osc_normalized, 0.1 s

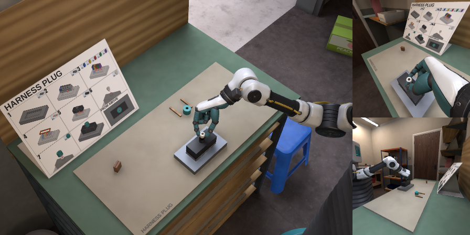R 581 -245 119, 10 62 -78, 99 -17 0, 5, tips 15 32 124, 16 59 125, 7 45 63, -10 42 56, -22 42 50. Base. Camera 607 535 1247, 5 -59 -80, -100 -9 1

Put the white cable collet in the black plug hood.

[0.000, 0.000, -0.006, 0.000, 0.000, 0.000, 1.00, 0.000, 0.000, 0.000, 0.000, 0.000, 0.000, 0.000, 0.000, 0.000, 0.000, 0.000, 0.000, 0.000, 0.000, 0.000, 0.000, 0.000, 0.000]
